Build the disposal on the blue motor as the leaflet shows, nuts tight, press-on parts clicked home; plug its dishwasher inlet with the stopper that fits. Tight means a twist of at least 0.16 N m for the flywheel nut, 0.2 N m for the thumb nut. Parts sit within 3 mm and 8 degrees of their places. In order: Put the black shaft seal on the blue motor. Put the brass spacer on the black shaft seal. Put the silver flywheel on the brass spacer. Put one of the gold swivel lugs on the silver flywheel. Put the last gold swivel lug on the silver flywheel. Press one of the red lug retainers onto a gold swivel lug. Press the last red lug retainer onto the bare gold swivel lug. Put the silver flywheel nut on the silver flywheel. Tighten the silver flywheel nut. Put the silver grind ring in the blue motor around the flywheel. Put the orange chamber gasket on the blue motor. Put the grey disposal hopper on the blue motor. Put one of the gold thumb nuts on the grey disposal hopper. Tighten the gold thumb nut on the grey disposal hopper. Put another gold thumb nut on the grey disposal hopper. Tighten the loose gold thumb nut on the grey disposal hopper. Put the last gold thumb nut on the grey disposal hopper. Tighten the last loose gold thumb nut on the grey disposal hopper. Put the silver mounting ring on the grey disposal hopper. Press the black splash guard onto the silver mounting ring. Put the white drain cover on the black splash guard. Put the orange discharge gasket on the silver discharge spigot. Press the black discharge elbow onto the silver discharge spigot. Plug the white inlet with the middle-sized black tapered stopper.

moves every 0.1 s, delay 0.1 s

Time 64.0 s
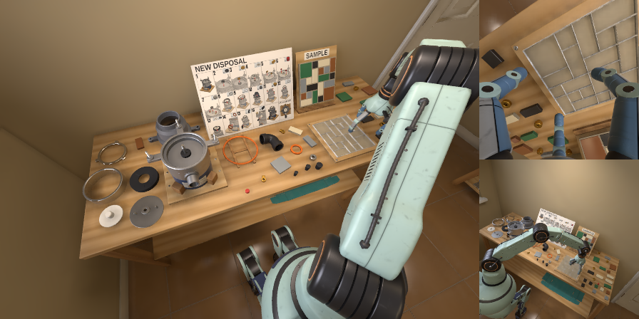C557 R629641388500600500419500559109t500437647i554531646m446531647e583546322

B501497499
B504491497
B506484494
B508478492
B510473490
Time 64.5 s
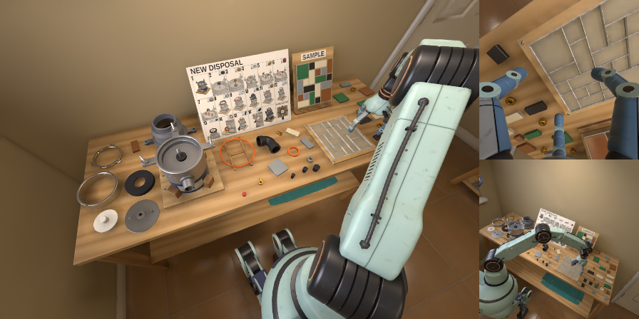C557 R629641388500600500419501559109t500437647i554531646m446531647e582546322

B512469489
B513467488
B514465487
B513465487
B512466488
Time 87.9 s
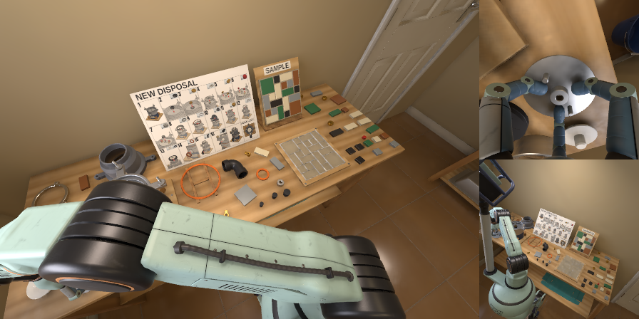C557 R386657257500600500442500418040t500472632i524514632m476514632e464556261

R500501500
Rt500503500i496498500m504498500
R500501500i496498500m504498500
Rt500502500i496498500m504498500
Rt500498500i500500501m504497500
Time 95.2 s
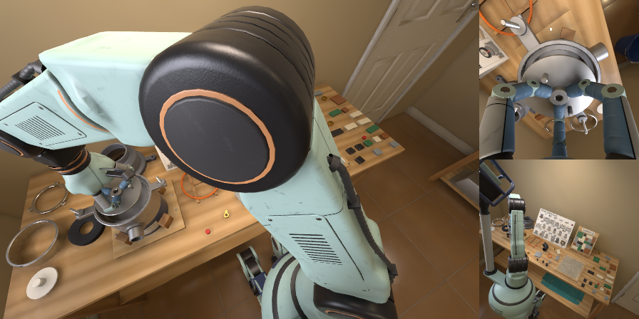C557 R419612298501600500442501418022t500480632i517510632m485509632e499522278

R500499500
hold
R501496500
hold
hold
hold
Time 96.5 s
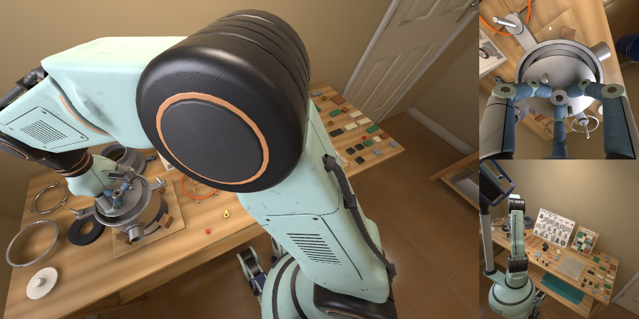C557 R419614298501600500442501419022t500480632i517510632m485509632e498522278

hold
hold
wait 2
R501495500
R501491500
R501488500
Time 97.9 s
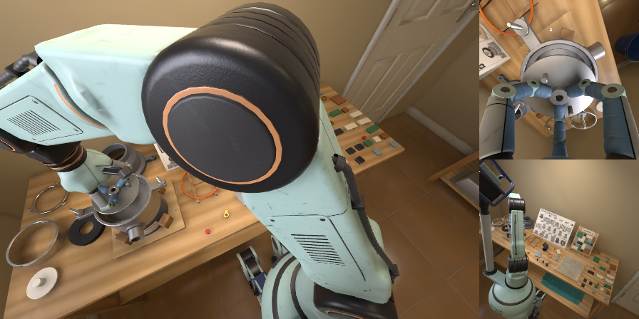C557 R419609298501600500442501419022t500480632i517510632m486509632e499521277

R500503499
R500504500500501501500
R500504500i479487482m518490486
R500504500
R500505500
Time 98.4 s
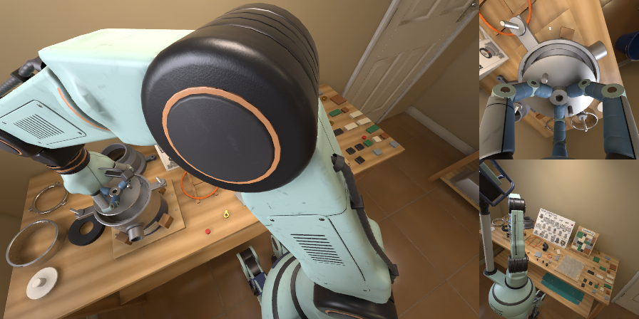C557 R419611298500600500441500419022t500480632i517510632m485509632e499521278

R500505500
R500504500
R501504500
R501504500
R501504500
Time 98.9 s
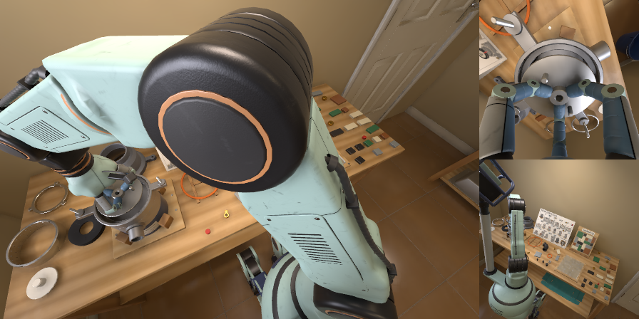C557 R419614298500600500441500419022t500480632i517510632m485509632e499522278

R501504499
R501504499
R501504500
R501504500
R501504500
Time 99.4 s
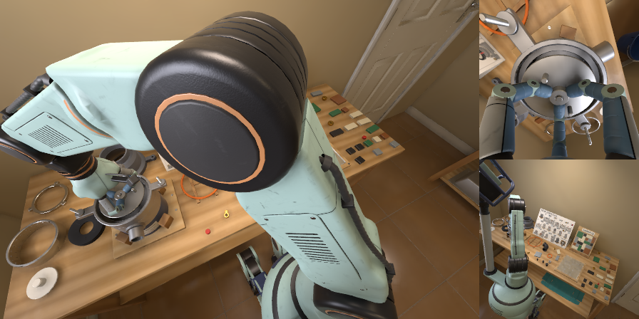C557 R419617298500600500441500419022t500480632i517510632m485509632e498523278

R501505499
R501504499
R501504500
R501498500
hold
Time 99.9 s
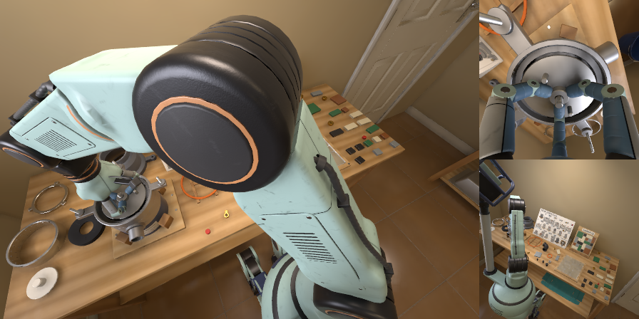C557 R419620298500600500441500419022t500480632i517510632m485509632e497523278

hold
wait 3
R500500500t500511492i485490488m513493491
Rt500503498i495497497m504498498
R501499500t500499500i501501500m499500500
R501498500t500497500i503502500m497502500
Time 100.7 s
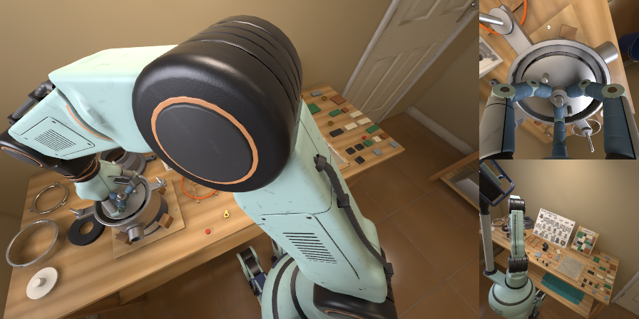C557 R419619298500600500441500419023t500480632i517510632m485509632e497523278

Rt500495500i504502500m495503500
Rt500492501i506503500m493504499
Rt500496500i505502500
Ri503501500m496502500
Rt500501500
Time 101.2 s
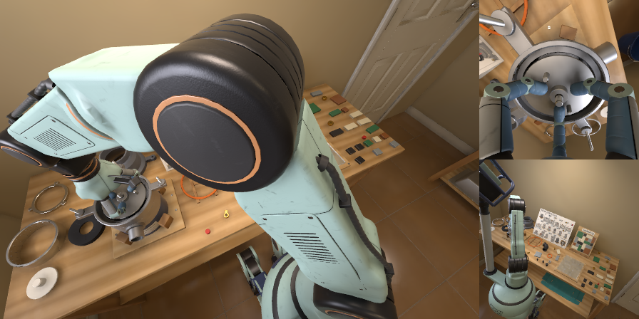C557 R419619298500600500441500419038t500472632i523514632m477513632e497523278

hold
R500499500
R500496500
R500492500
R500485499
R500479499
R500474500
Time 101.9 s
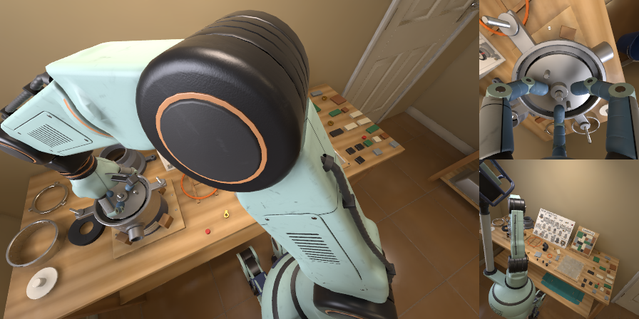C557 R419615298500600500441500419038t500473633i524514632m476514632e498522278

R499474500
R500484500
hold
hold
R503499503500502500500t500498500i501501500m499500500
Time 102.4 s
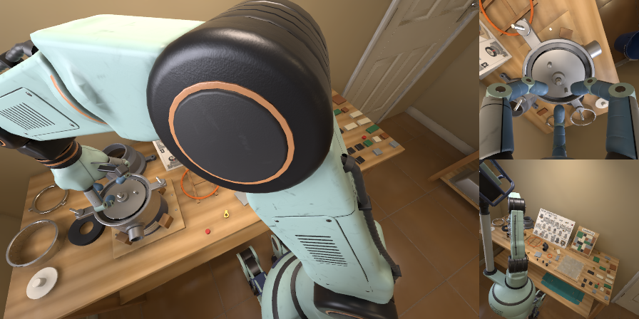C557 R419605298499600500441500419038t500473633i524514632m476514632e501520277

R521492515500512500500t500493504i511507510m489506510
R540485529500523500500t500484512i521512514m479512514
R550484536500528500500t500469513i526515512m474515512
R550490537500530499500t500472509i522512506m478513506
R548502535500530499500i513507501
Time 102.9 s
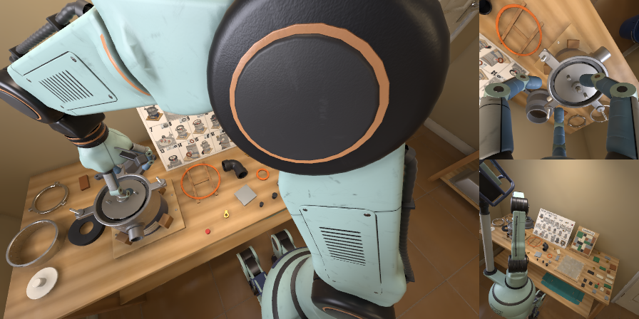C557 R433601308499600500421499439077t500457644i542524645m458524645e512515278

R548513535500530499500
R548522535500529499500t500497500
R547527535500529500500t500498500
R547530534500530500500
R546530533500529499500
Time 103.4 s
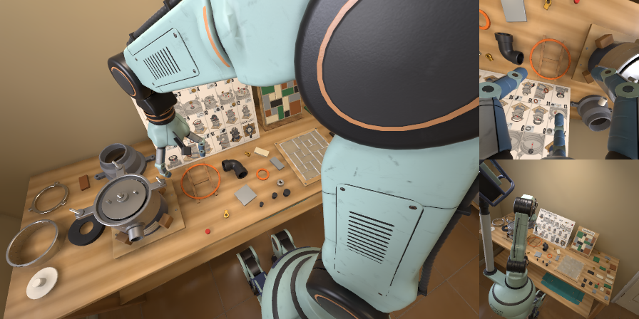C557 R459608327499600500401499490110t500437647i554531647m445532647e524511280

R547530534500529499500
R547530534501529499500
R547529534501529499500
R546529533501529499500
R546529533501529499500
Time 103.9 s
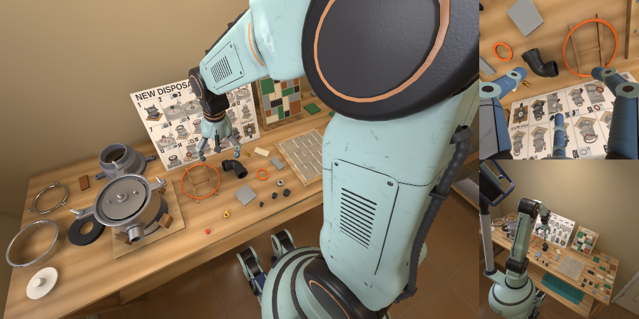C557 R484625345499600500410500543110t500437647i555531647m445532647e527513287

R546531534500529499500
R540533529500525499500
R530532522501518499500
R516520512501510500500
R505507504
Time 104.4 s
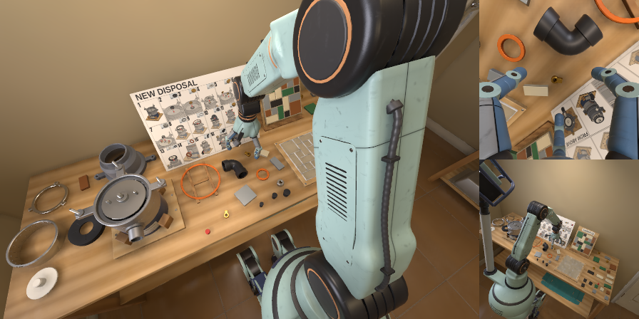C557 R506641360500600499440501580110t500437647i555531647m445532647e528520301

hold
hold
hold
R500503500501501499500t500507500i494497500m504498500
R501506500t500513500i489494500m509495500
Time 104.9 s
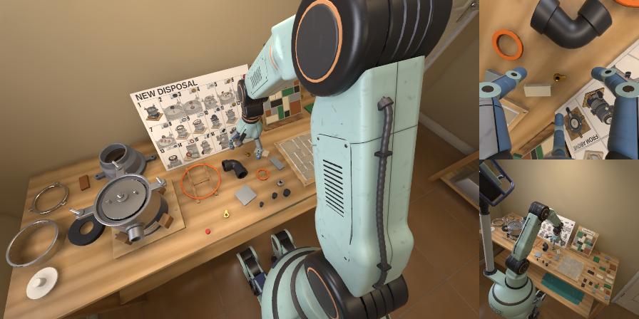C557 R507643361500600500442500582110t500437647i555531647m445532647e528521302

R501508499500501500500i489494500m509495500
R501507499500502500500i489494500m509494500
R501507500500502500500t500503500i489494497m509494500
R501509500500502500500t500503500i490494493m510494497
R501517500t500505500i490494490m510494493
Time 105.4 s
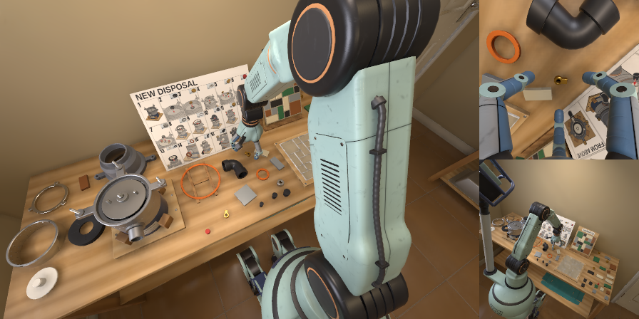C557 R508647361500600500445500583082t500450647i540523646m457525647e528522304

R500525500t500511494i489494489m511494489
R500524500t500512491i491495492m510494488
R500520500t500512488i497498496m509495492
R500511500t500512491i498499499m503499496
Ri498499500m503499499
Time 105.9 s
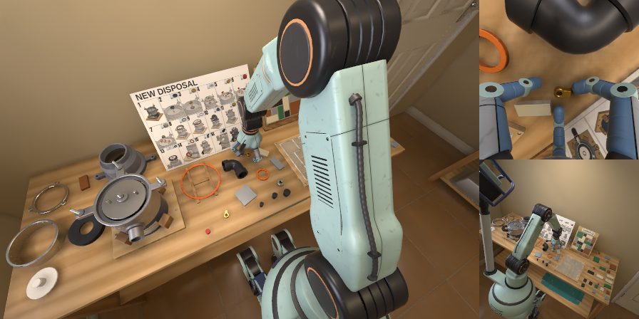C557 R508657361501600500446501584049t500463638i526515633m473515634e526527310

R499503501t500505501i496498498m504498498
Rt500501503i488493494m512493494
R500501500t500508498i481489488m519489488
Rt500507496i483490492m517490492
R500501501t500504495i494496500m506496500
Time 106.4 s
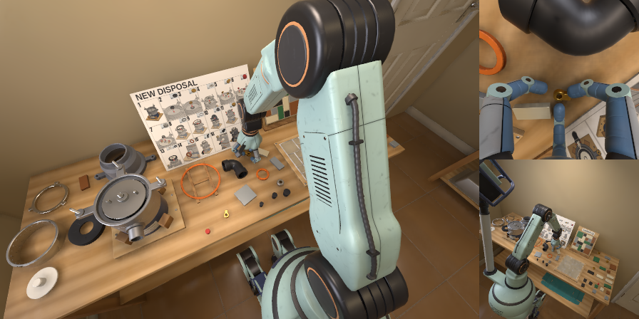C557 R508658361501600500446500584026t500473634i515509628m484509628e525528311

Rt500497499i499502504m501501504
Ri499503503
R500500500
Rt500502500i496499500m504499500
Rt500503500
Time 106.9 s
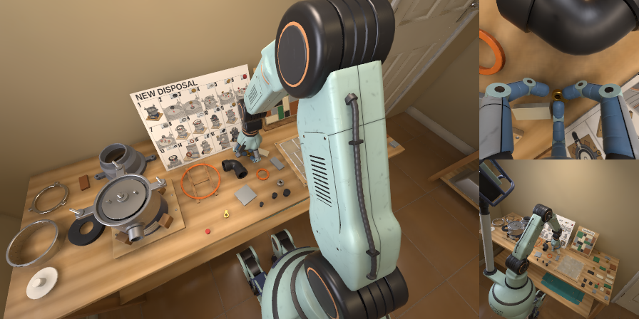C557 R508658361500600500446500584021t500475631i513507630m487507630e525528310

Rt500503500i496498499m505498499
hold
hold
hold
hold
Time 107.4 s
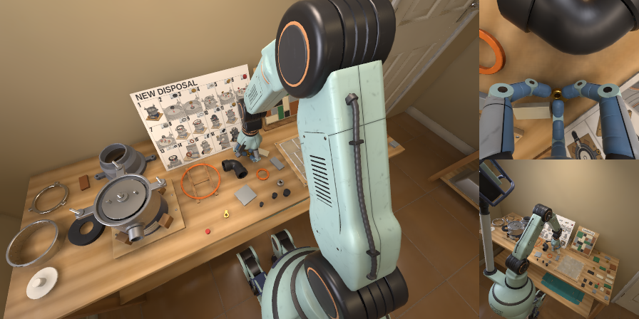C557 R508658361500600500446500584017t500478631i513505631m487505631e526528310

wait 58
R498494499
R495488498500501500500
R483478495500502500500
R471471492500502500500
R461466489500503500500
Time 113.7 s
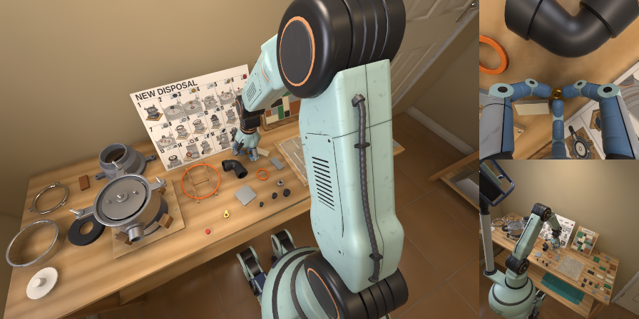C557 R505653360500600500447500585017t500478631i513505631m487505631e525525307

R456464486500504500500
R455463485500504500500
R455464484499504501500
R454464482499504501500
R455464480499503501500
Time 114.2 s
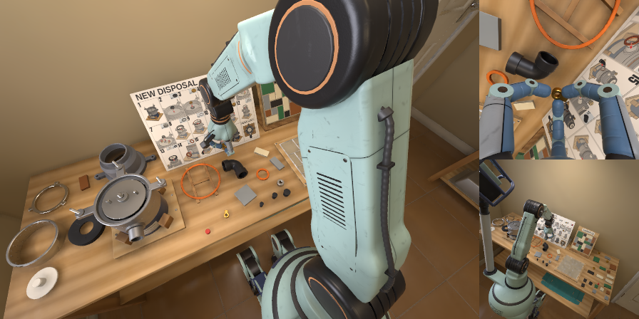C557 R482634353501600501453499588017t500478631i513506632m487505631e521519296

R455463478499503500500
R456464477499504500500
R457466476499504501500
R459468474499504501500
R457475470500504501500
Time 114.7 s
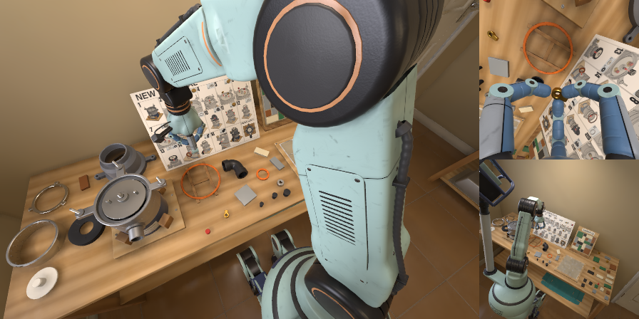C557 R459614341501600501459500591017t500478631i513506632m487505631e517517288

R455486466500504500500
R455494462499504500500
R456499461499503501500
R457501457499503501500
R459501455499504500500
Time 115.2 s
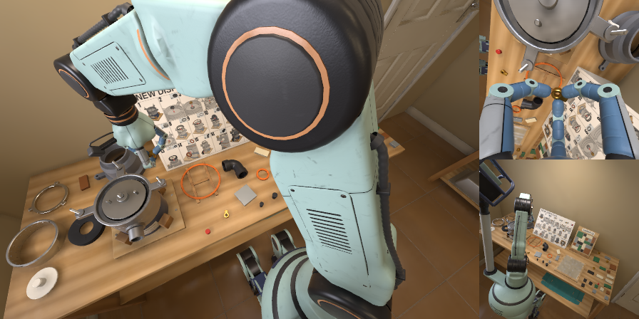C557 R435607322501600501466500594017t500478631i513506632m487505631e508519284

R461501454499504500500
R463502454500504501500
R469508461500503501500
R476513469499502501500
R487510483
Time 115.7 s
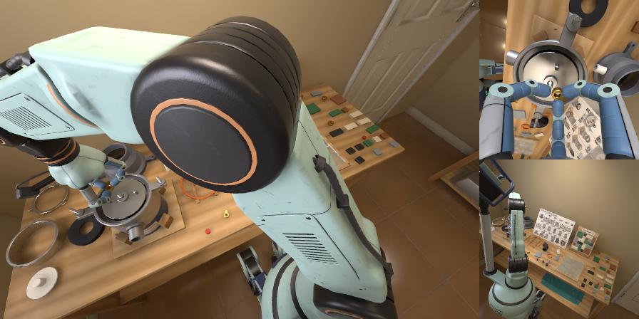C557 R415608299501600501473499596017t500478631i513505632m487505631e495524278

R496504494
hold
hold
hold
hold
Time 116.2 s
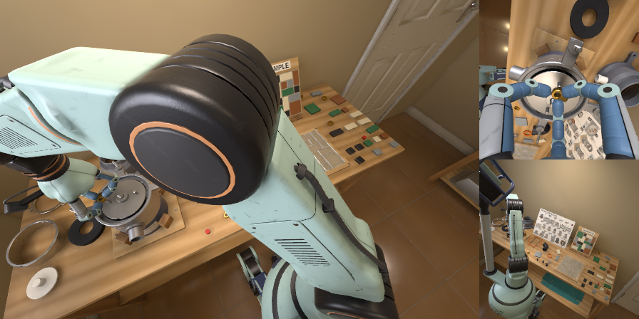C557 R411611294500600500473500596017t500478631i513505632m487505631e493526277

R500501501500499500500
R500508503500492500500
R501513506500485500500
R501510504500488500500
hold
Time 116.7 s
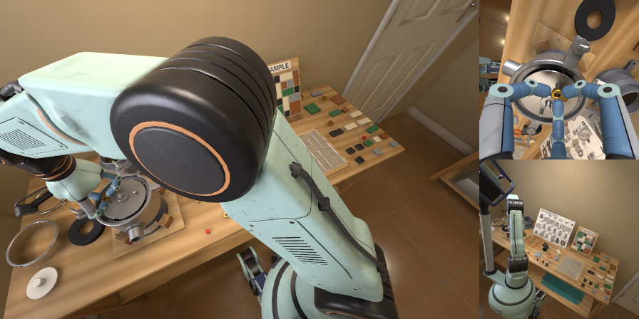C557 R412614296500600500460500592017t500478631i513506632m487505631e492526277

R500500500
hold
hold
R500501500
R500503500
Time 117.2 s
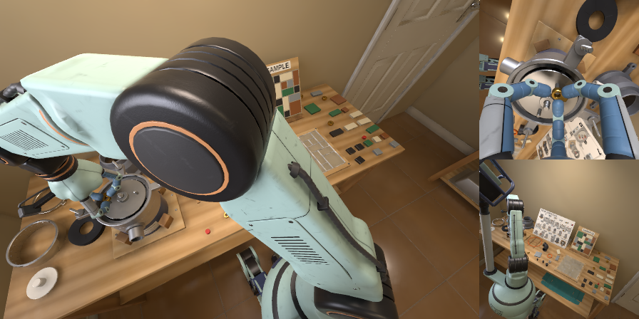C557 R411615296500600500459500591017t500478631i513505631m488505631e492527278

R500505500
R500505500501500500500
R500504500
hold
hold
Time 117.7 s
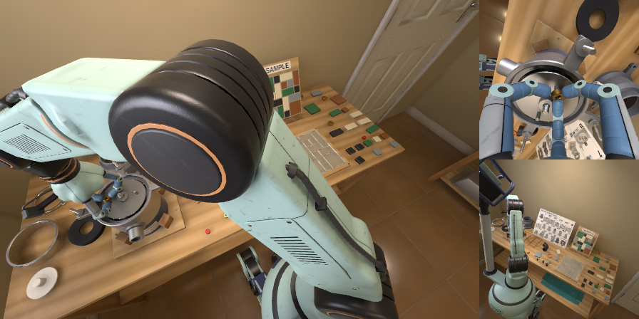C557 R411617296500600501459499591017t500478631i513506631m487505631e492527278

hold
hold
Ri497501499m502501499
Rt500501501i501503500m498504500
Ri505505501m495505501
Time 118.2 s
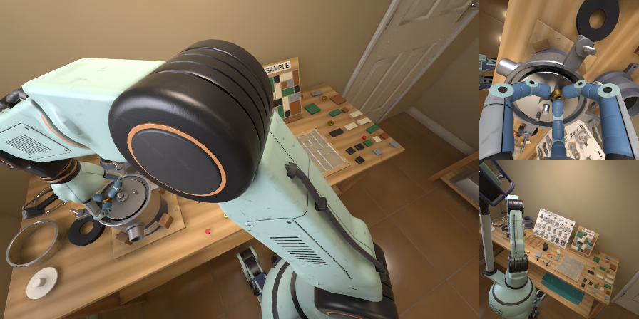C557 R411617296500600501459499591017t500478631i513506632m487505631e492527278

Rt500501501m495505501
Rt500500501
hold
R500496500
R500490500
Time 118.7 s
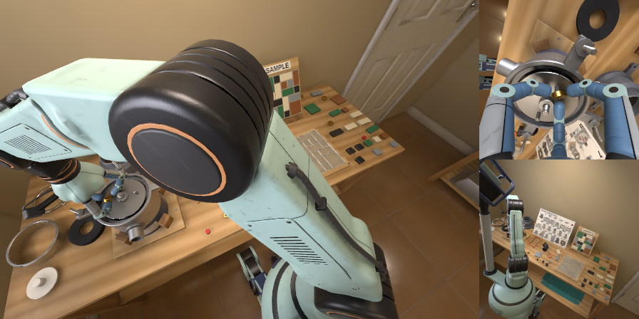C557 R411617296500600501459499591026t500479633i518510632m482510632e492527278

R500481500
R500474499
R500480500
R500492500
hold
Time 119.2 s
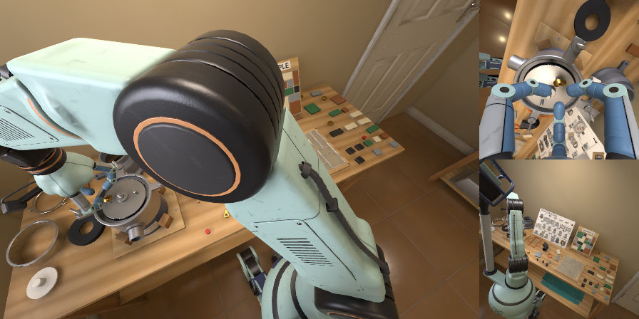C557 R411607296500600501459499591026t500479633i518511633m482510632e494525277

hold
R499504497500488500500
R498508494499477500500
R498510492499474500500
R498510493500477500500
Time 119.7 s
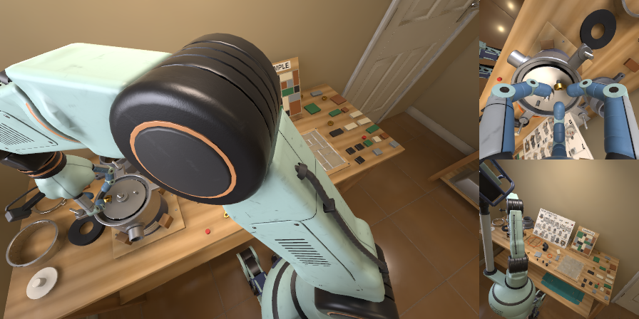C557 R411610294500600500440500580026t500479633i518511633m482510632e493526277

R499509496500485500500
R500508498
R500505499
hold
hold
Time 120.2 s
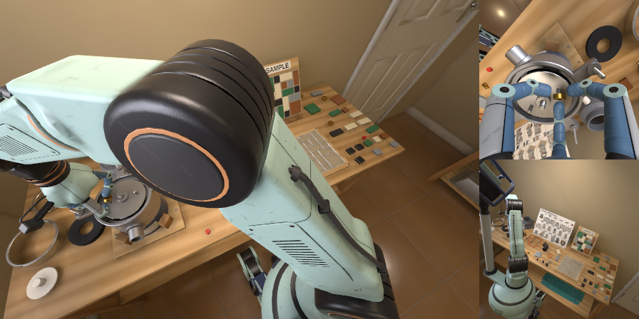C557 R411613292500600500427501568026t500479633i518511633m482510632e492526276

hold
R500500499
R500501498
R500501497
R499501497
R499501497
R500502497
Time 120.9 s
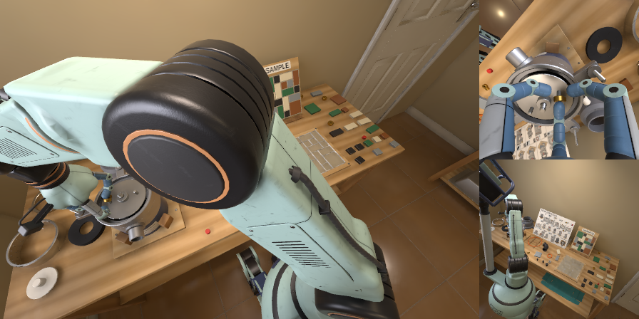C557 R410614291500600500427500568026t500479633i518511633m482510632e492526276

R500502497
R500502498
R500502498
R500502498
R500501498
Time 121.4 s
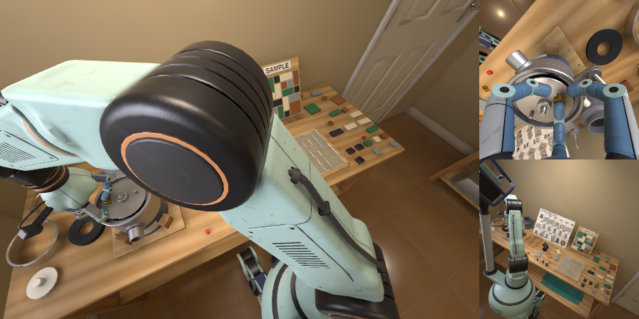C557 R410614290500600500427500568026t500479633i518511633m482511632e492526276

hold
hold
hold
R500492502
R501485505
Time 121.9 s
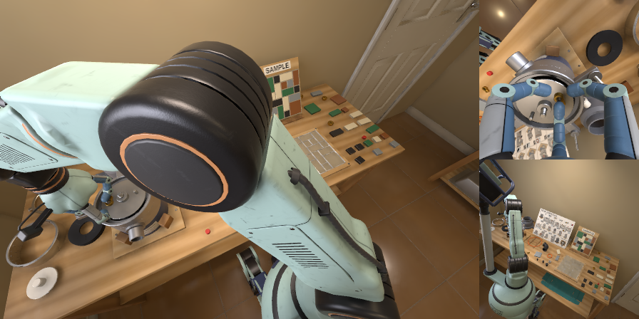C557 R410614289500600500427501568026t500479633i518511633m482511632e491526275

R503481511500499501500
R504482516
R503489512
hold
hold
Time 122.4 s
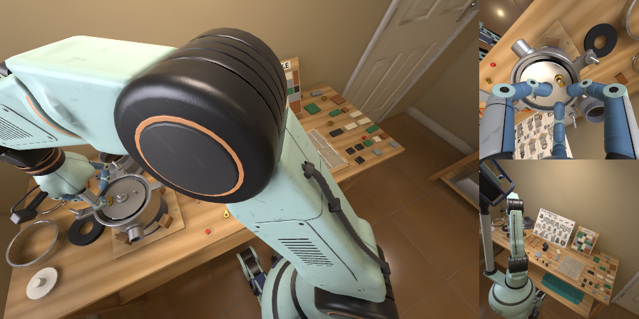C557 R412607295499600499426500568026t500479633i518511633m482511632e494525277

hold
R491496497498515503500t500495500i505503500m495503500
R482492494495531506500t500487503i515509508m485509508
R479491493492536507500t500481511i521512512m479512512
R479491494491536507500t500470513i531518513m469518513
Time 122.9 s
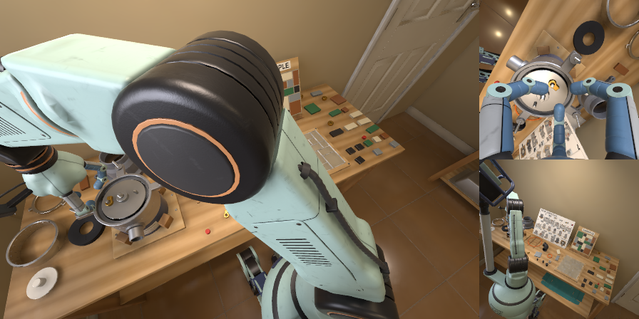C557 R406605293493600496449500586044t500471635i526515637m474515637e494525277

R480491494490535507500t500464510i530517507m470517507
R481491494490533506500t500460504i531518503m469518503
R488494496493521504500i522512500m478512500
Rt500485499
Ri504502499
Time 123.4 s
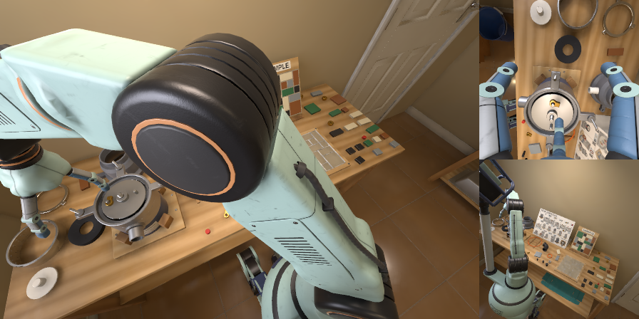C557 R397601290480597488498512599142t500420647i569540647m431540647e493526277

R500500500500500500500
R500500500t500499500
hold
R500501500
R501507500
R501515500t500501500
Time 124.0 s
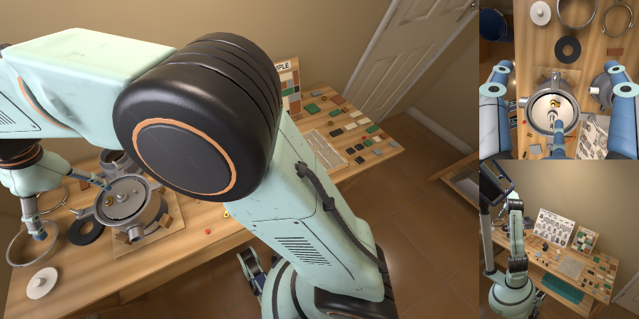C557 R397601290479597488498512599142t500417647i571541647m429541647e493526277

R500518500
R500517500
R500514500
R500512499
R498508499
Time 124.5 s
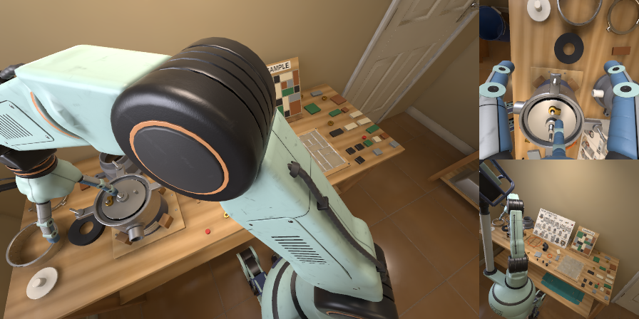C557 R398609290479597488498512599142t500418647i571541647m429541647e492527278

R497503498
hold
R499499499
R501495501
R502488501
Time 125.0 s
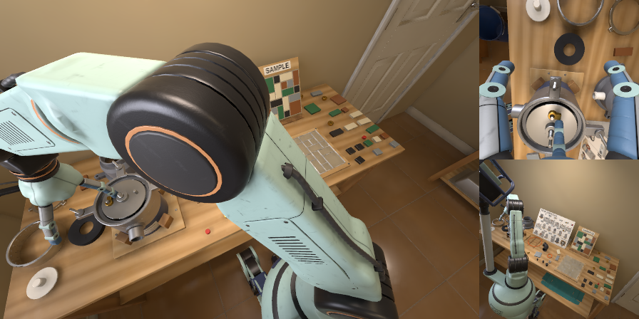C557 R397611289480597488498512599142t500418647i571541647m429541647e491528278

R502478501
R501473500
R500482500
hold
hold
